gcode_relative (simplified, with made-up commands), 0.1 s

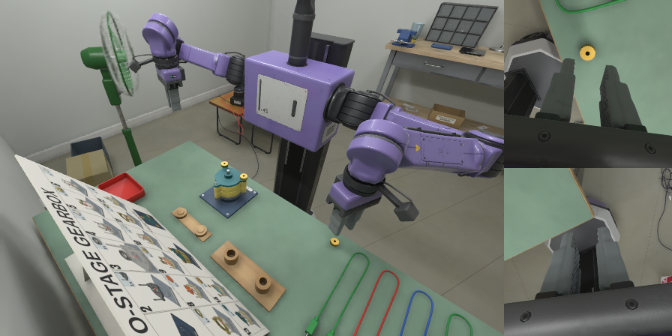R 381 -243 152, 0 0 -100, -28 -96 0, 22. L 389 372 74, 0 0 -100, 91 -41 0, 29. Camera 770 424 501, -59 -49 -64, -66 75 3

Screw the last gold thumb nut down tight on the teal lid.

T2 G91 G1 X0.0 Y0.1 Z-5.6
